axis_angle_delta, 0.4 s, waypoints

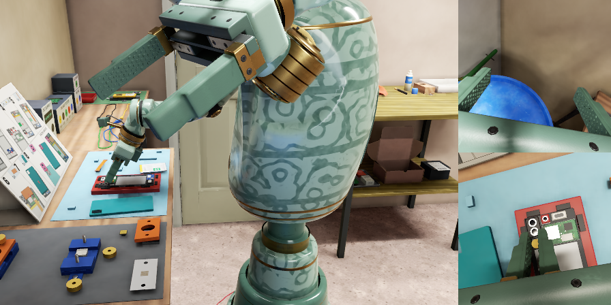R 488 -97 44, 49 8 -87, 16 -99 0, 11. L 203 610 451, 70 52 -50, 61 -79 2, 110. Base. Camera 113 918 531, 4 -93 -37, -100 -4 1

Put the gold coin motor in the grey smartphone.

right position: 0.1 0.0 -0.8; rotation: 0.67 0.11 0.73 0.7; gripper: 2.6
